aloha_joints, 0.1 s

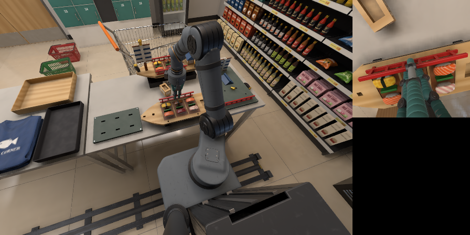R joints 30 -38 28 108 -13 52 -35, 547 -25 86, 0 0 -100, 49 -87 0, 16. Torso joints 724. Base. Camera 5 148 728, 50 -16 -85, -30 -95 0
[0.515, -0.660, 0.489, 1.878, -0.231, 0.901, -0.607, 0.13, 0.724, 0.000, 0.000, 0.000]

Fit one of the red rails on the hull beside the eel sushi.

[0.518, -0.661, 0.503, 1.883, -0.221, 0.881, -0.606, 0.00, 0.724, 0.000, 0.000, 0.000]
